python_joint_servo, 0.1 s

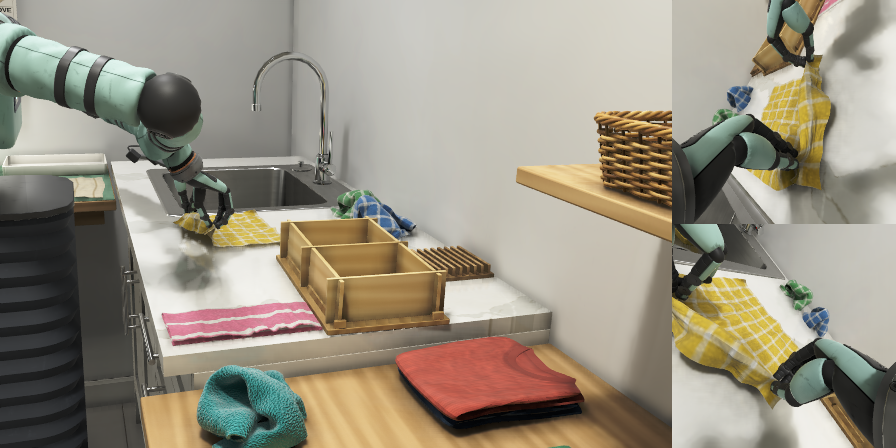R joints 70 45 -89 119 55 -86 119, 414 -76 52, 0 0 -100, 99 16 0, 1, tips 13 34 102, 17 47 104, 3 48 104. L joints 45 50 -66 120 52 -71 67, 397 94 34, 0 0 -100, -82 58 0, 0, tips 13 -34 106, 19 -44 106, 4 -37 105. Torso joints 360. Base. Camera 167 -1450 443, 33 90 -27, 94 -34 3
right.servo_j([1.218, 0.792, -1.554, 2.084, 0.953, -1.506, 2.079])
right.gripper.move(0.001)
right.move_thumb(0.013, 0.034, 0.102)
right.move_index(0.017, 0.047, 0.104)
right.move_middle(0.003, 0.048, 0.104)
left.servo_j([0.784, 0.880, -1.145, 2.100, 0.905, -1.234, 1.173])
left.gripper.move(0.000)
left.move_thumb(0.013, -0.034, 0.106)
left.move_index(0.019, -0.044, 0.106)
left.move_middle(0.004, -0.037, 0.105)
torso.move(0.360)
base.move(0.000, 0.000, 0.000)

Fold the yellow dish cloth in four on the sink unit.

right.gripper.move(0.000)
right.move_thumb(0.014, 0.037, 0.102)
right.move_index(0.018, 0.045, 0.103)
right.move_middle(0.004, 0.048, 0.104)
left.servo_j([0.797, 0.892, -1.138, 2.108, 0.929, -1.238, 1.170])
left.move_thumb(0.013, -0.049, 0.101)
left.move_index(0.017, -0.032, 0.102)
left.move_middle(0.004, -0.034, 0.104)
